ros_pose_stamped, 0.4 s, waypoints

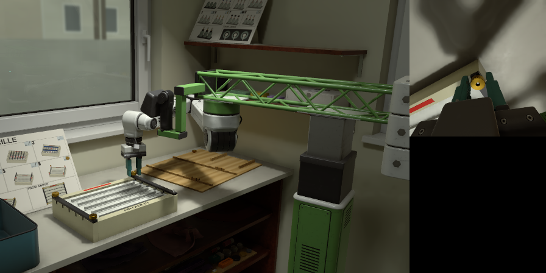R 683 102 93, 1 0 -100, -51 -86 0, 31. Base. Camera -445 1355 678, 51 -82 -25, -84 -54 3
pose: {position: {x: 0.6829, y: 0.1018, z: 0.0930}, orientation: {x: -0.965, y: 0.263, z: -0.003, w: 0.001}}
gripper: {position: 0.0308}
base: {forward: 0.0000, left: 0.0000, turn_left: 0.000}

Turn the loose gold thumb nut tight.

pose: {position: {x: 0.6823, y: 0.1020, z: 0.0934}, orientation: {x: -0.982, y: -0.189, z: -0.003, w: 0.002}}
base: {forward: 0.0002, left: 0.0000, turn_left: 0.000}
